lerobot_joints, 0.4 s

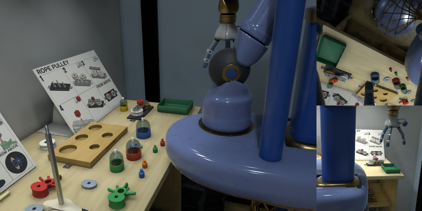R joints -12 -33 -74 125 -35 69 -135, 101 -310 256, 0 0 -100, 0 100 0, 142, tips 0 -82 147, 71 41 147, -71 41 147. Torso joints 588. Base. Camera -1 761 494, 31 -88 -36, -94 -33 -3
{"j1.pos": -12.2, "j2.pos": -33.4, "j3.pos": -74.1, "j4.pos": 125.1, "j5.pos": -34.5, "j6.pos": 69.1, "j7.pos": -135.2, "grip.pos": 100, "thumb_x.pos": 0.0, "thumb_y.pos": -81.8, "thumb_z.pos": 146.7, "index_x.pos": 70.8, "index_y.pos": 40.7, "index_z.pos": 146.7, "middle_x.pos": -70.7, "middle_y.pos": 40.7, "middle_z.pos": 146.7, "t1.pos": 588.1, "forward.pos": 0.0, "left.pos": 0.0, "turn_left.pos": 0.0}

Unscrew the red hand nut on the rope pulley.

{"j1.pos": -11.8, "j2.pos": -33.5, "j3.pos": -73.8, "j4.pos": 125.2, "j5.pos": -34.5, "j6.pos": 69.2, "j7.pos": -135.2, "grip.pos": 100, "thumb_x.pos": 0.0, "thumb_y.pos": -81.8, "thumb_z.pos": 146.7, "index_x.pos": 70.7, "index_y.pos": 40.7, "index_z.pos": 146.8, "middle_x.pos": -70.7, "middle_y.pos": 40.7, "middle_z.pos": 146.8, "t1.pos": 588.1, "forward.pos": 23.3, "left.pos": -19.5, "turn_left.pos": -0.5}
